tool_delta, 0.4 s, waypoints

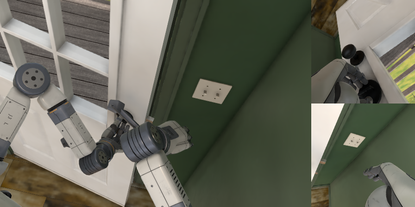R 117 696 319, 0 100 0, 75 0 66, 96, tips 15 -12 123, 21 106 124, 4 106 125, -13 107 122, -28 104 102. L 12 885 492, 39 0 92, -1 -100 0, 26, tips 15 -26 124, 21 -67 125, 4 -67 125, -12 -68 122, -27 -70 109. Camera 2006, 12 83 54, 99 -15 0

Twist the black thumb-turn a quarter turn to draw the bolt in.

R500500500 L500500511500500500488t501489498i500506499m500503499r500503500l500503500
